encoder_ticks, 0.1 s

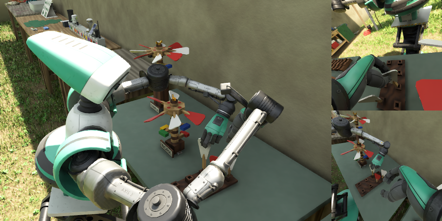R joints 118 61 -84 93 131 -80 -4, 473 -176 1142, -33 27 -90, 65 76 0, 24, tips 15 27 124, 24 67 125, 6 67 125, -10 40 66, -22 39 60. L joints 107 22 -108 61 -37 97 89, 490 88 927, -23 13 -97, 66 75 -6, 0, tips 15 -39 124, 23 -53 125, 7 -54 125, -10 -42 56, -22 -42 51. Torso joints 213. Base. Camera 141 -841 1629, 17 86 -48, 98 -21 -3
3394,2744,1091,3103,3535,1143,2003,24,15,27,124,24,67,125,6,67,125,-10,40,66,-22,39,60,3265,2297,815,2745,1627,3150,3061,0,15,-39,124,23,-53,125,7,-54,125,-10,-42,56,-22,-42,51,213,0,0,2048

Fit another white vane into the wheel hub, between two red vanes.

3394,2746,1091,3106,3535,1144,2004,24,15,28,124,24,66,125,7,67,125,-10,40,66,-21,39,59,3326,2377,828,2891,1607,3118,3080,0,16,-52,119,22,-46,123,6,-49,122,-10,-42,56,-21,-41,51,213,0,0,2048
